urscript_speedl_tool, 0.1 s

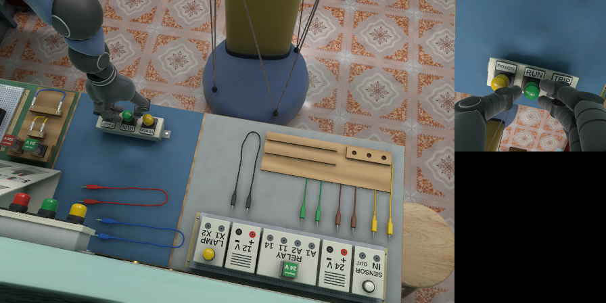R -284 858 426, 0 100 0, -100 0 2, 26, tips 0 -25 176, 15 24 178, -15 24 178. Base. Camera 949, -2 94 34, 100 2 0

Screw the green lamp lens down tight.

speedl(in_tool([-0.007, 0.003, 0.005, 0.00, 0.00, -1.74]), a=5)
rq_move(226)
set_thumb([0.000, 0.000, 0.000])
set_index([0.000, 0.000, 0.000])
set_middle([0.000, 0.000, 0.000])
set_base([0.000, 0.000, 0.00])
